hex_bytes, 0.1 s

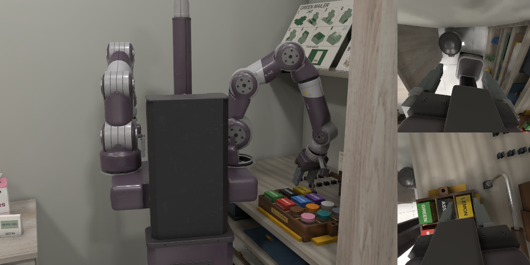R 363 505 1440, -17 87 46, 94 0 35, 46. L -285 472 1680, 0 100 0, 99 0 16, 94. Base. Camera 605, 0 22 97, 100 1 0

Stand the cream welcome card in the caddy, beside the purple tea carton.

8B08637877C17E48858317FE7FB800800800800000800800800
